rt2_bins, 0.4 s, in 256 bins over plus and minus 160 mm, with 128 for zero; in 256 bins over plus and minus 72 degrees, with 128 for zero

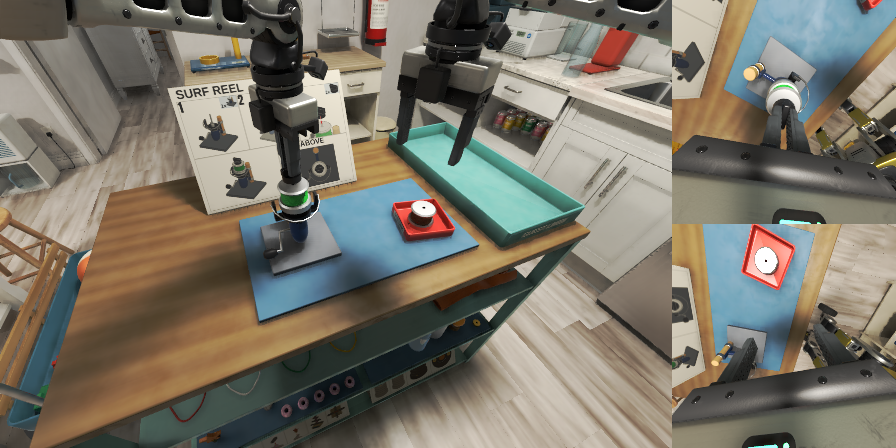R 484 -196 269, 0 0 -100, -77 -64 0, 80. L 530 18 221, 0 0 -100, -83 -55 0, 9. Base. Head -7 44. Camera 121 -10 472, 71 -9 -70, -12 -99 0

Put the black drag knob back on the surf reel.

0 128 128 128 128 128 128 70 128 128 121 128 128 102 255 128 128 128 128 128
